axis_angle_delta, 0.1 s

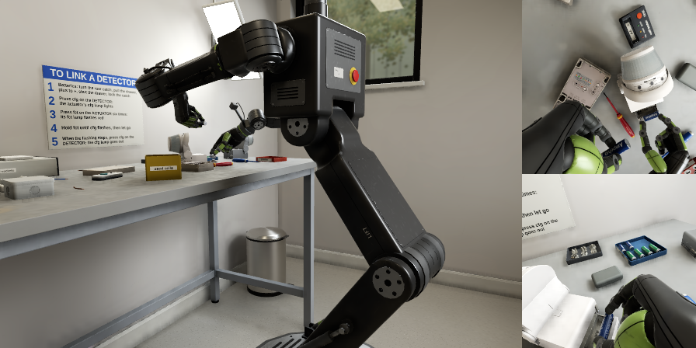R 577 -130 905, 32 63 -71, 89 -46 -1, 19, tips 15 23 124, 16 71 125, 7 44 66, -10 42 59, -22 41 53. L 535 -23 1022, -17 -89 -43, -8 -42 91, 1, tips 15 -35 124, 16 -58 125, 6 -45 62, -10 -43 56, -22 -42 51. Base. Camera -519 903 988, 63 -77 -12, -77 -63 -1

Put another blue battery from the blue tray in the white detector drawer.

right position: 0.9 1.6 -0.9; rotation: 0.05 0.20 -0.98 0.4; gripper: 0.4; thumb: 0.0 0.5 -0.1; index: 0.1 -0.5 -0.1; middle: 0.0 0.0 0.0; ring: 0.0 0.1 -0.1; little: 0.0 0.0 0.0
left position: 0.0 0.1 0.0; gripper: 0.0; thumb: 0.1 -1.4 -0.5; index: 0.2 1.6 -0.6; middle: 0.0 0.0 0.0; ring: 0.0 0.0 0.0; little: 0.0 0.0 0.0
base: 0.0 0.0 0.0
